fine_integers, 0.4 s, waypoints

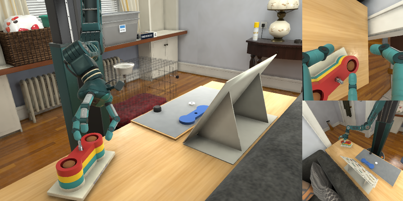R 506 -372 165, 45 -58 -68, -47 -80 38, 80, tips 0 -49 152, 41 24 152, -42 24 152. Base. Camera 1026 -680 490, -63 67 -38, 74 67 -5
50642,-37180,16546,24280,-4615,8054,7969,0,-4932,15234,4084,2358,15237,-4154,2398,15207,0,0,0

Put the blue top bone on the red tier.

54576,-20868,15910,24311,-4992,9077,7956,0,-4802,15226,4148,2366,15206,-4239,2447,15200,2,-1,0
